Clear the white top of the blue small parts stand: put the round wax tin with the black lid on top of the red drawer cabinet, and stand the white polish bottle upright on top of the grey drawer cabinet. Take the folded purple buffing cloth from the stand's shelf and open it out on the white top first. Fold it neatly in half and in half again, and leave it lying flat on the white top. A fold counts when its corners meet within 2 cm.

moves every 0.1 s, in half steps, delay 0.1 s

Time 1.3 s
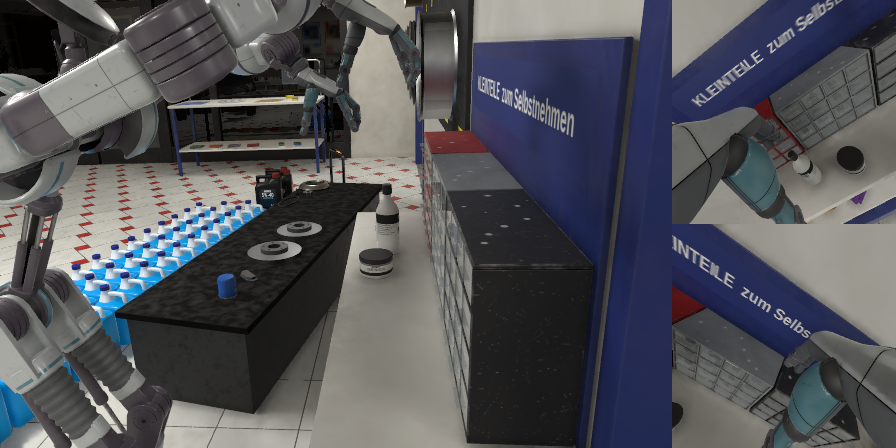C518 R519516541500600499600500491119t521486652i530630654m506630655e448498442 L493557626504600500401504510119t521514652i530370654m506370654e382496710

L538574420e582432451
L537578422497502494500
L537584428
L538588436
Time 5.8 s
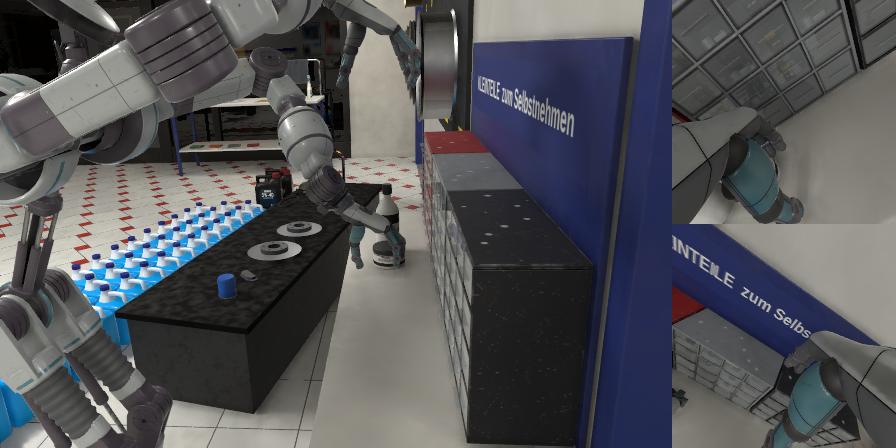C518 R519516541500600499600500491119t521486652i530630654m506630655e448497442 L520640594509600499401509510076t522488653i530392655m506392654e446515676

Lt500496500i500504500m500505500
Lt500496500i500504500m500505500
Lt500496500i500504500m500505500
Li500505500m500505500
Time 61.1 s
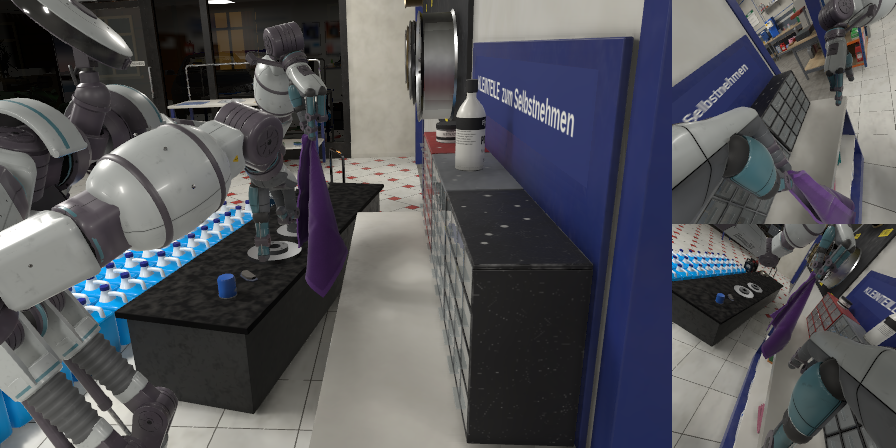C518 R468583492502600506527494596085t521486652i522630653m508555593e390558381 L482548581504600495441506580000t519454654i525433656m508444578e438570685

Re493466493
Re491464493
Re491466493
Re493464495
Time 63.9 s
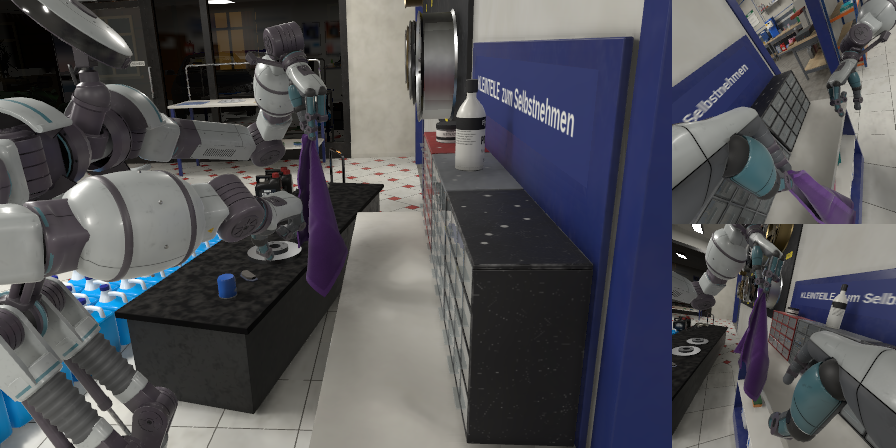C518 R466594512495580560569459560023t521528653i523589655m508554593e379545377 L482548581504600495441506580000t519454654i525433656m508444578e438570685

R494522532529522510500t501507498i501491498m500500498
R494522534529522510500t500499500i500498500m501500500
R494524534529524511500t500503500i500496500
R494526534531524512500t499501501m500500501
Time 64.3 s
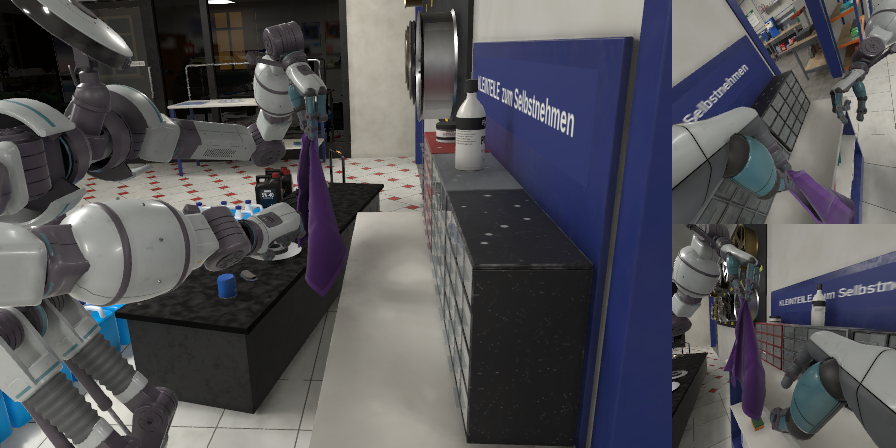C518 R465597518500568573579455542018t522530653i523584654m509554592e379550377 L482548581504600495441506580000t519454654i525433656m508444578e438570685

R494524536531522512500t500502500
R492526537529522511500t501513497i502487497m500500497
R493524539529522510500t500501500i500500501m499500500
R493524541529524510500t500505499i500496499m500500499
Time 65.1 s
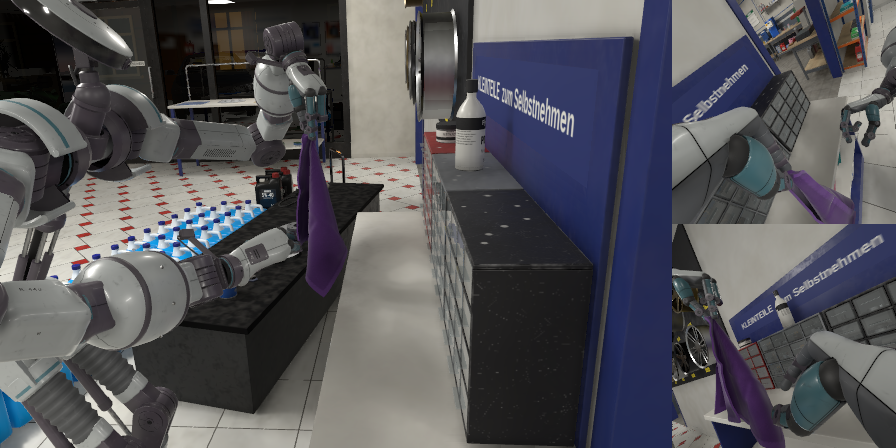C518 R463605535518535592592461496015t521533653i523582655m509554593e391572384 L482548581504600495441506580000t519454654i525433656m508444578e438570685

R492522553531522510500e551584548
R491524557529524511500
R491522561529524511500
R488524563529524511500
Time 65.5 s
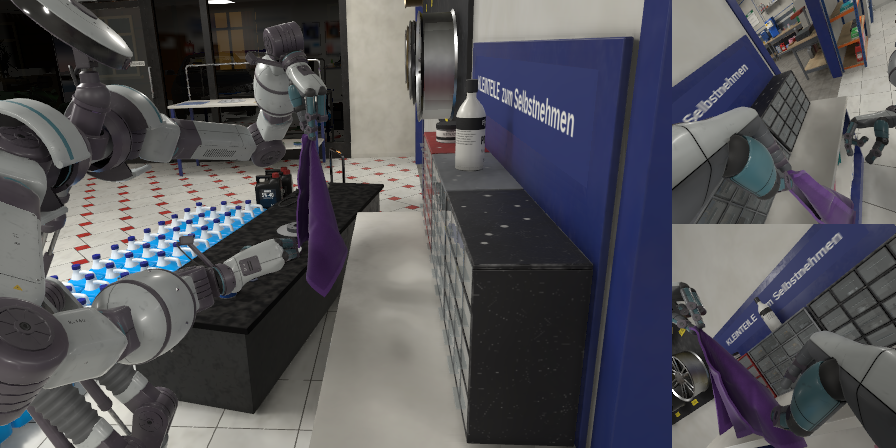C518 R462609547533515593592473472015t521533653i523583655m509554593e400590395 L482548581504600495441506580000t519454654i525433656m508444578e438570685

R488522569529522511500
R490522571529522511500
R491520571529522511500e530612606
R490520569527522509500e521606609
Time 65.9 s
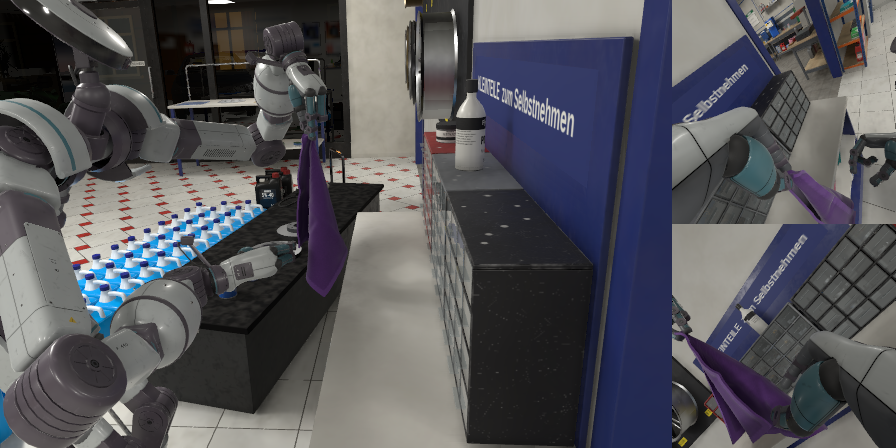C518 R460612560546500589588489454015t521533653i523584655m509554593e407613413 L482548581504600496441506580000t519454654i525433656m508444578e438570685

R491516559523520509500e512588598 L500500500
R493512545517514506500
R497506526512508503500
R499504510
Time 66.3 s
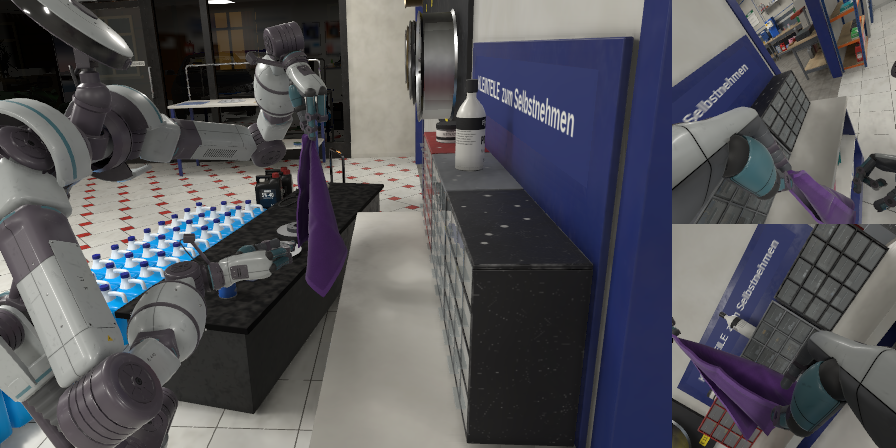C518 R459615570555491583583499445015t521533653i523584655m509554593e408626429 L482548581504600495441506580000t519454654i525433656m508444578e438570685

hold
hold
R500500500
hold
R511500507500496502500
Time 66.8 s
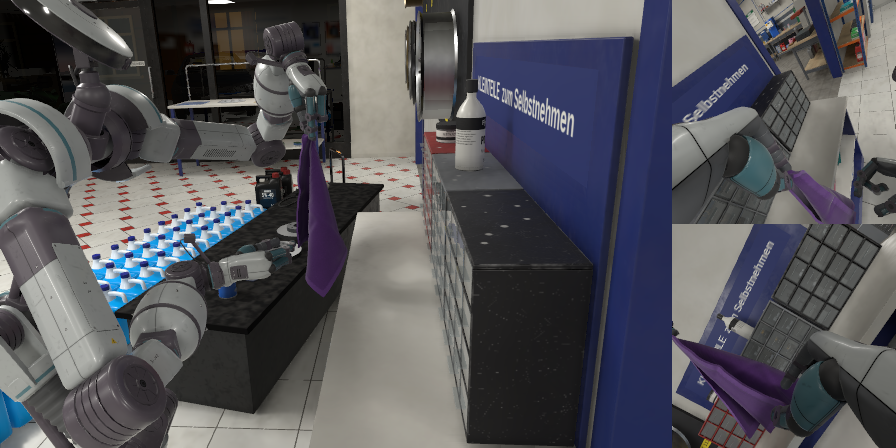C518 R459615570555491583583500445015t521533653i523584655m509554593e408627429 L482548581504600495441506580000t519454654i525433656m508444578e438571685

R525498513500492502500
R534498520500490500500
R529498526498490500500
R523500529e526492517
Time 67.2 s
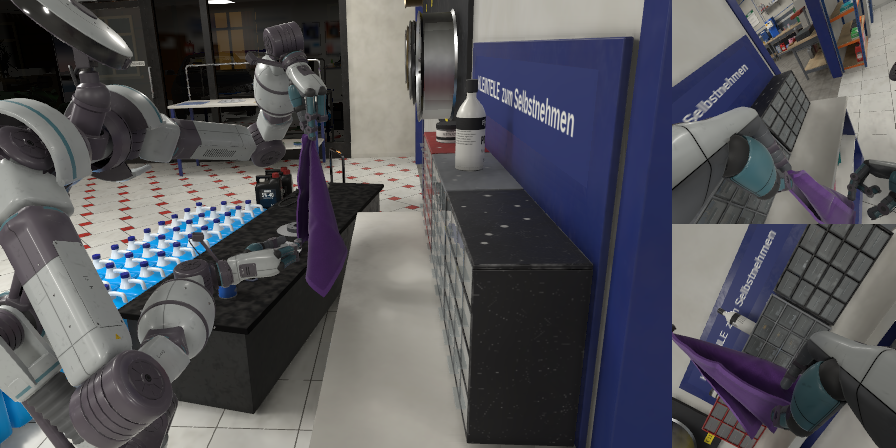C518 R465614574550492586587500450015t521533653i523584655m509554593e412625430 L482548581504600495441506580000t519454654i525433656m508444578e438571685

R517498530e525498525
R511500529
R509500527
R506500519
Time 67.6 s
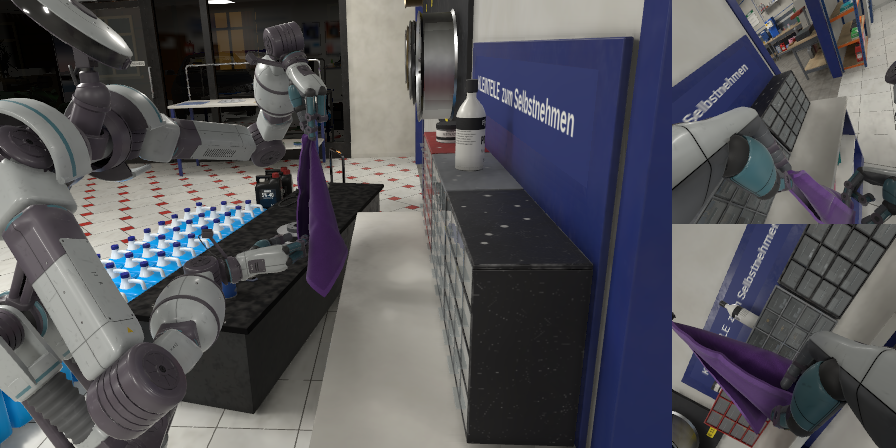C518 R467614580549492587587500450015t521533653i523584655m509554593e416625435 L482548581504600495441506580000t519454654i525433656m508444578e438570685

hold
hold
R500498500
hold
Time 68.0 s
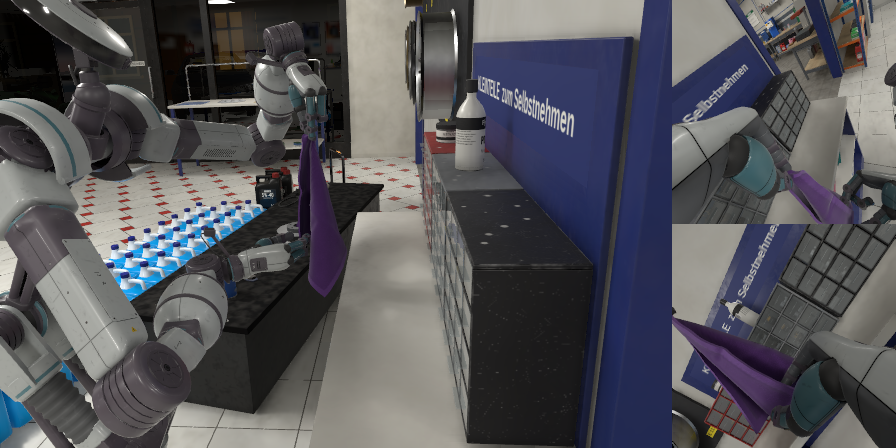C518 R468614581550492587587500450015t521533653i523584655m509554593e416626436 L482548581504600495441506580000t519454654i525433656m508444578e438570685

hold
hold
hold
hold
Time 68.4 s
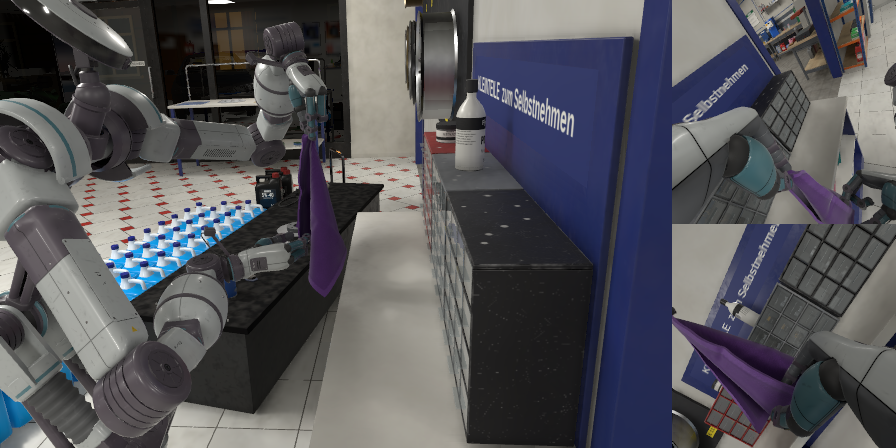C518 R468614581550492587587500450015t521533653i523584655m509554593e416626436 L482548581504600495441506580000t519454654i525433656m508444578e438570685

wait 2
Rt500502500i500498500
Rt500505500i500495500
Rt500505500i500495500
Rt500505500i500494500
Rt500504500i501494500
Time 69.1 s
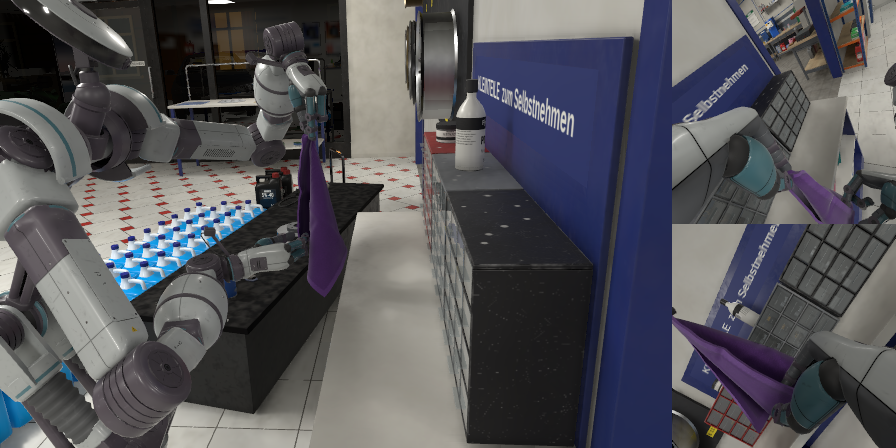C518 R468614581549492587587500450008t521538653i523578655m509554593e416626436 L482548581504600495441506580000t519454654i525433656m508444578e438570685

Rt500504500i501494500
Rt500504500i501494500
Rt500504500i501494500
Rt500504500i501494500
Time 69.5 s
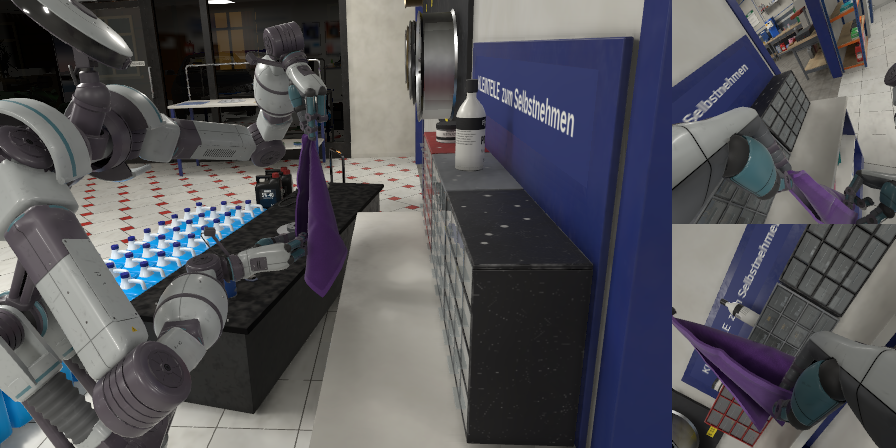C518 R468614581550492587587500450000t522543653i525570655m509554593e416626436 L482548581504600495441506580000t519454654i525433656m508444578e438570685

Rt500504500i501494500
Rt499504500i500495500
Rt500505500i501494499
Rt500506499i501494498
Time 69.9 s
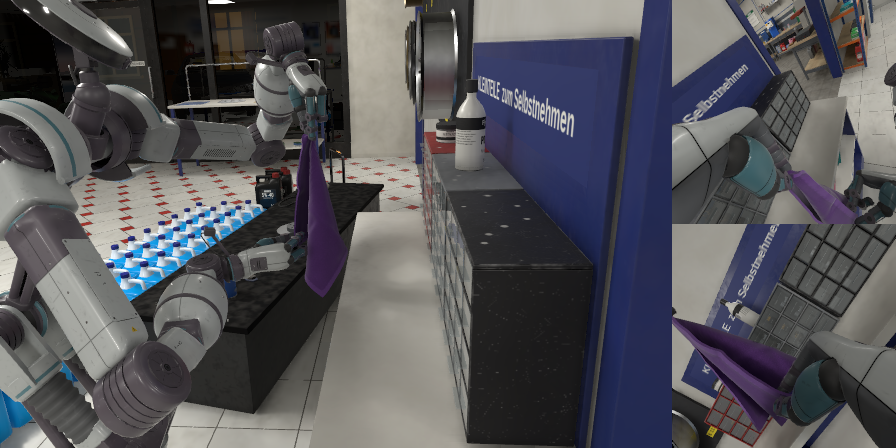C518 R468614581550492587587500450000t521545654i525567656m509554593e416626436 L482548581504600495441506580000t519454654i525433656m508444578e438570685

Rt500503499i501495499
Rt501511497i502487496m500500498
Rt501518494i503479493m500499496
Rt502524491i504474489
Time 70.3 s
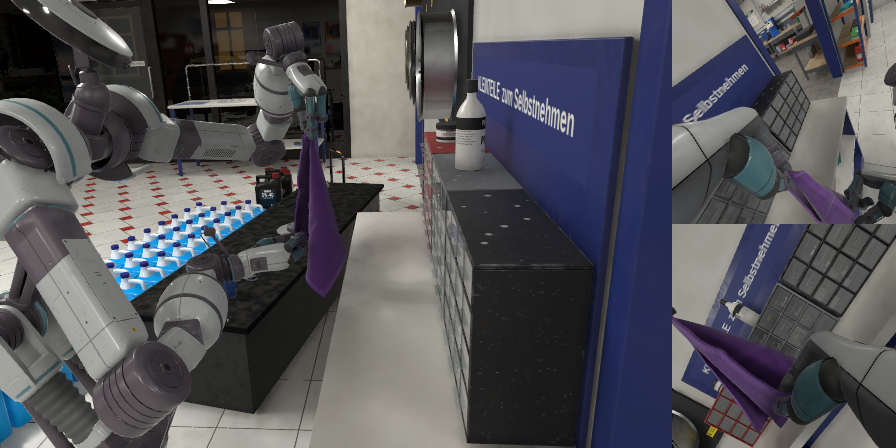C518 R468614581549492587587500450000t522546654i525566655m509554590e416626436 L482548581504600495441506580000t519454654i525433656m508444578e438570685

Ri504475490m500500496
Rm500500496
Rm500500496
Ri503476490m500500496
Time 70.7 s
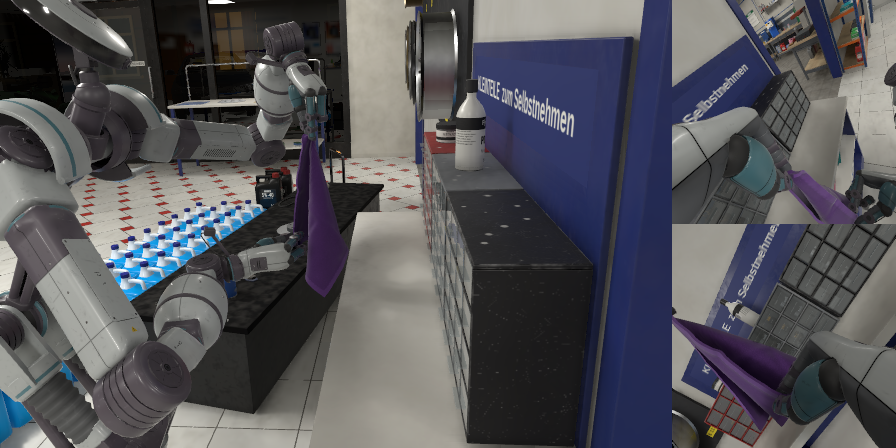C518 R468614581550492587587500450000t523545654i526564655m509554586e416626436 L482548581504600495441506580000t519454654i525433656m508444578e438570685

Rt501525491m500500496
Rm500500496
Rm500500496
Rm500501497
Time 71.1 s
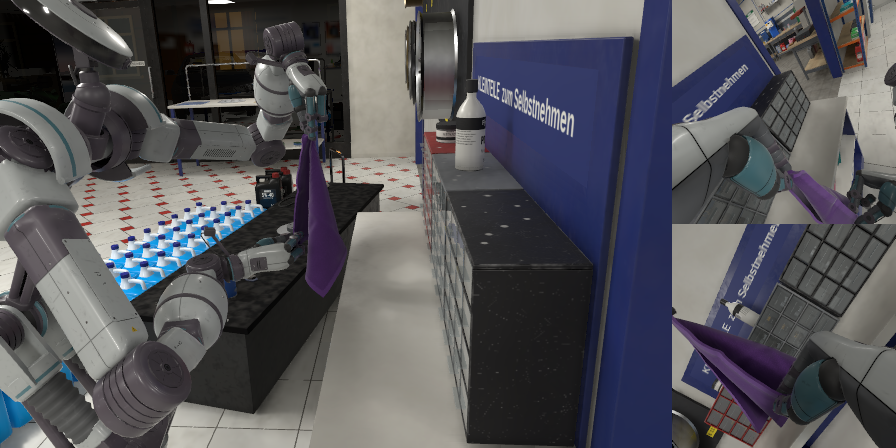C518 R468614581550492587587500450000t522545654i526564655m509554581e416626436 L482548581504600495441506580000t519454654i525433656m508444578e438570685

Rm500501498
Rm500502498
hold
hold
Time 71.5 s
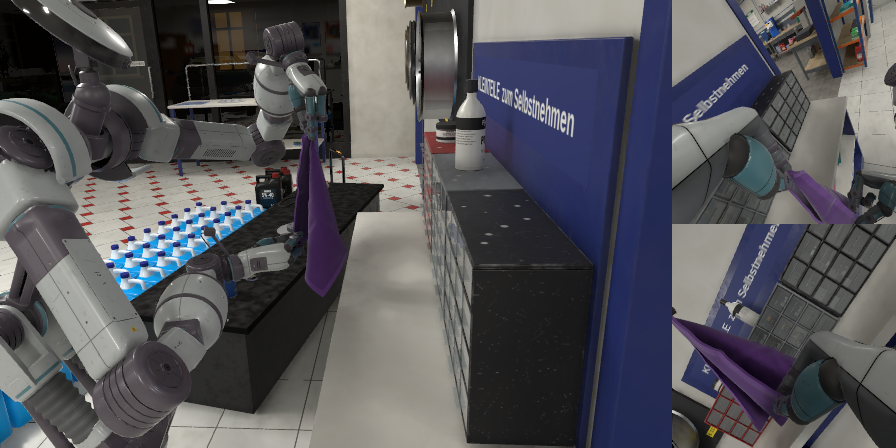C518 R468614581549492587587500450000t522545654i526564655m509556578e416626436 L482548581504600495441506580000t519454654i525433656m508444578e438570685

hold
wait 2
R502496484494496497500 L500508498498500502500
R504490464487490494500 L499516494496498502500
R507484442479486489500e502426414 L499526490494496503500
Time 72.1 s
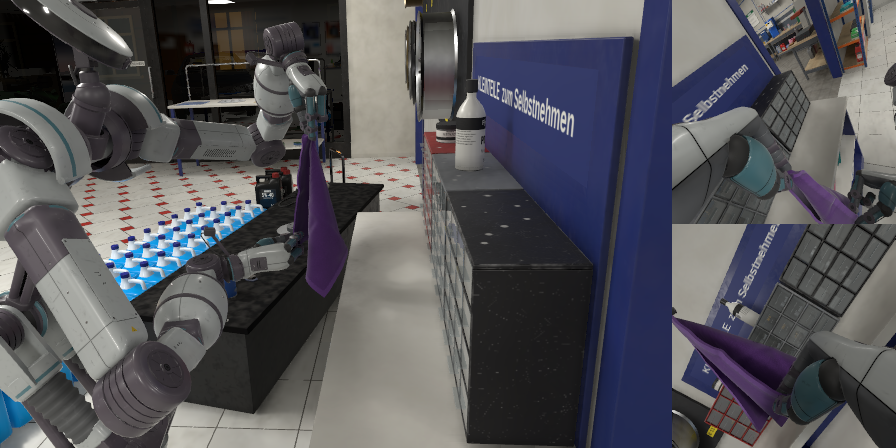C518 R468614579548493587588497452000t522545654i526564655m509556578e416622431 L482549581503600494441506580000t519454654i525433656m508444578e437572685

R508478430473482487500e500406399 L499530488494494503500
R507476424470480484500e489394392 L500538486492492503500
R509476423470480484500e479390393 L498540486490492503500
R507476422470480484500 L498542486489492505500
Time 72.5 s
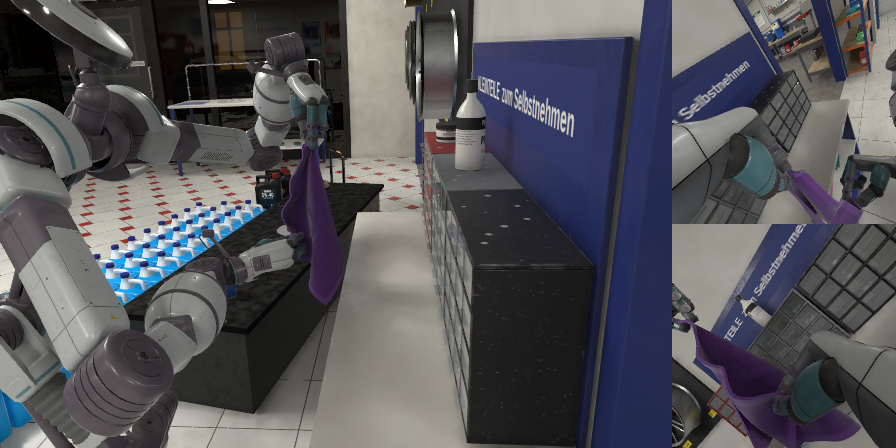C518 R469610564536508593592479466000t522545654i526564655m509556578e415602411 L481557578501599488436510576000t519454654i525433656m508444578e433577687

R507476422470478484500 L498542486489492505500
R507474422470478484500 L498542486489492505500
R509476423468480484500 L498542486490492503500
R507476424468480484500 L498544486490492503500
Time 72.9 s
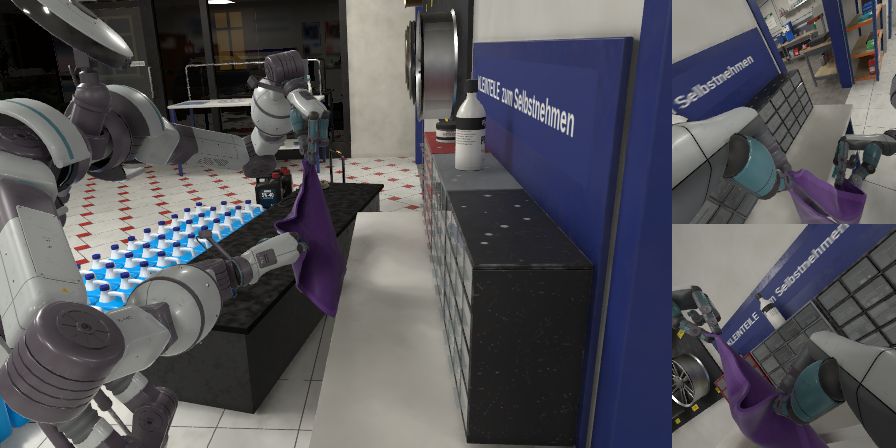C518 R470606550526523594592465483000t522545654i526564655m509556578e405582394 L481564575499598482432512572000t519454654i525433656m508444578e428583689

R507474426469478486500 L498544486490492503500
R507474426469478486500 L498544486489492505500
R509474425470480484500 L500542486489490505500
R509474427470480484500 L500544484489490505500
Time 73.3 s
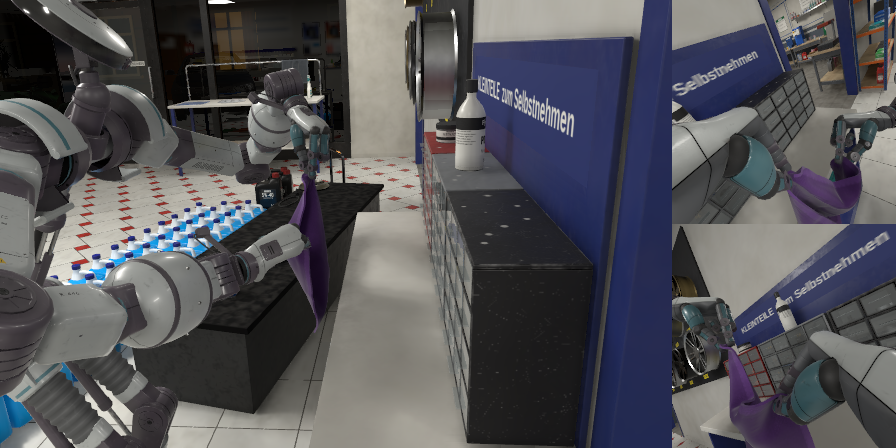C518 R471602535516541590589454505000t522545654i526564655m509556578e392566383 L480573571497597475428516567000t519453654i525433656m508444578e423588690

R506476430470480484500 L498542486490492503500
R505480444475484489500 L497534488492494503500
R503488460483488492500 L499524492494496501500
R504490470489490495500 L501518494494496501500
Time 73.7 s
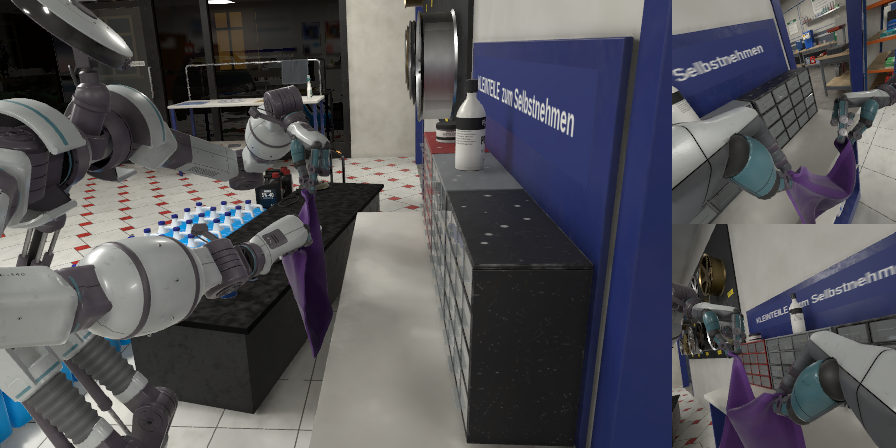C518 R471598521510556582582448526000t522545654i526564655m509556578e381561379 L480581568497595468424518562000t518453654i525433656m508444578e419593690

R506494470489492495500 L501518494496496502500
R504490466487492492500 L499520494496496502500
R503484454479486489500 L499526490494496501500
R503480440473482487500 L497534490492494503500
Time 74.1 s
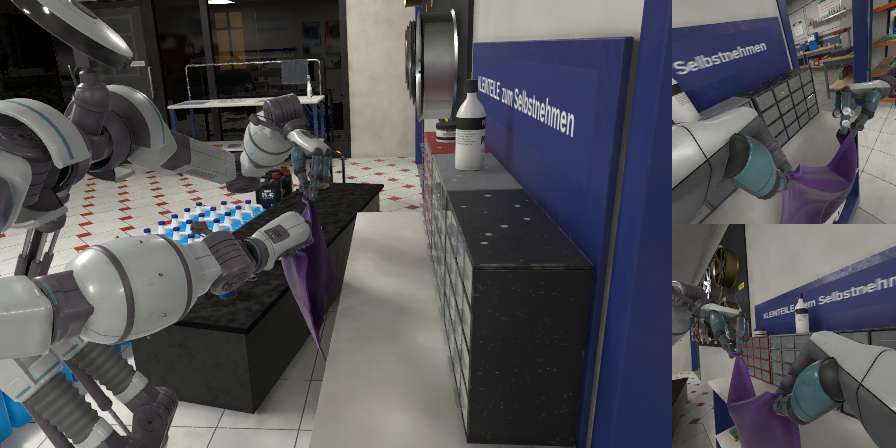C518 R472597514508564576577448537000t522545654i526564655m509556578e373568378 L480585567496593464422520559000t518453654i525433656m508444578e416596691

R504474432472480485500 L497534488492494503500
R504476436473482487500 L497532490492494503500
R504482448477486489500 L499524492494494503500
R504488464485490492500 L501518494496496502500
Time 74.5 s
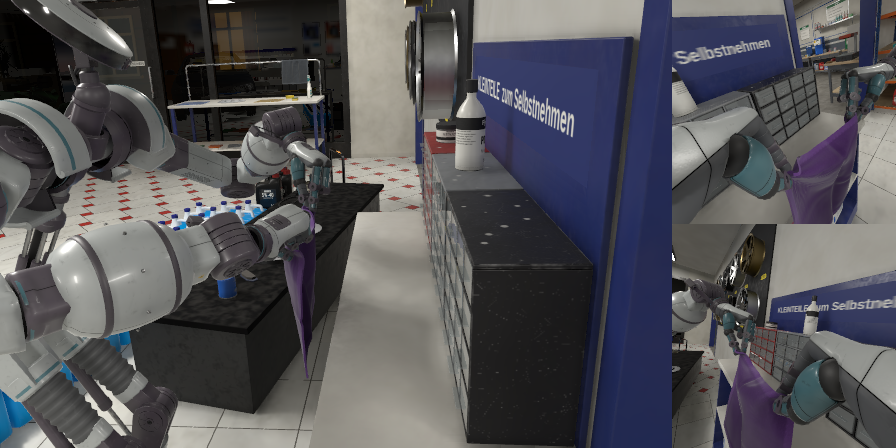C518 R473593500506577564566449555000t522545654i526564655m509556578e368565376 L479591564496591459419521555000t518453654i525433656m508444578e411601691

R502494482492494497500 L500510496
hold
R500500500
hold
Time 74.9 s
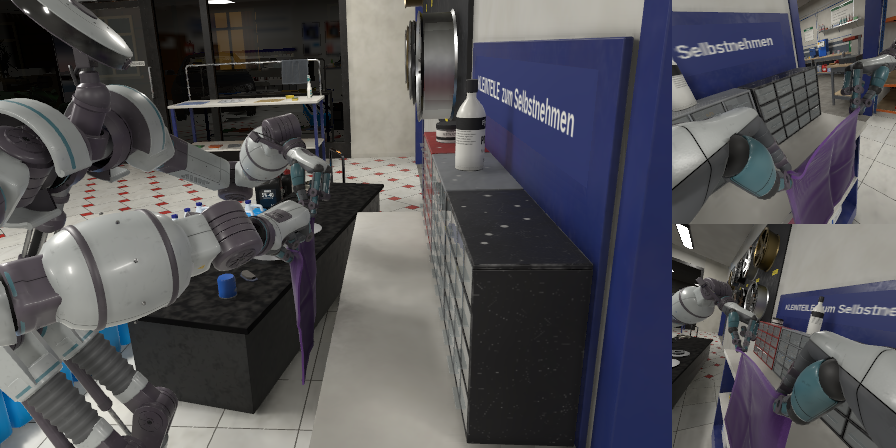C518 R473593498506579561564450558000t522545654i526564655m509556578e368564376 L479592564496591458419521554000t518453654i525433656m508444578e411602690

hold
hold
hold
hold
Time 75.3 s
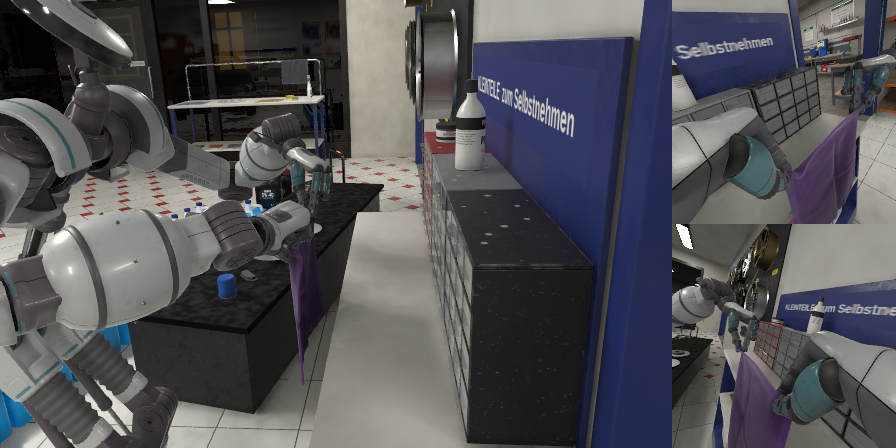C518 R473593498506579561564450558000t522545654i526564655m509556578e368564376 L479592564496591458419521554000t518453654i525433656m508444578e411602690

hold
hold
hold
hold
